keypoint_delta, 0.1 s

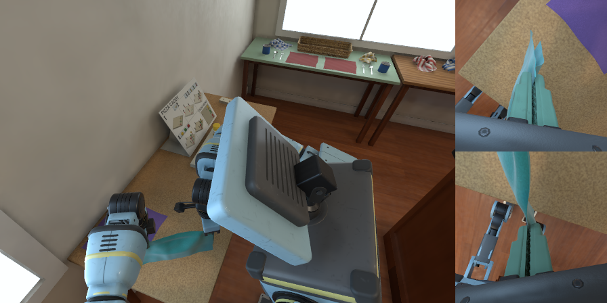R -38 722 377, 0 100 1, -23 -1 97, 2. L -236 724 328, 0 100 -1, -23 1 97, 2. Base. Camera 1749, 2 69 72, 100 -3 0

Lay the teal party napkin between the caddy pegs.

R500500501500500504502500495 L500500501502500495500500504 B515478473
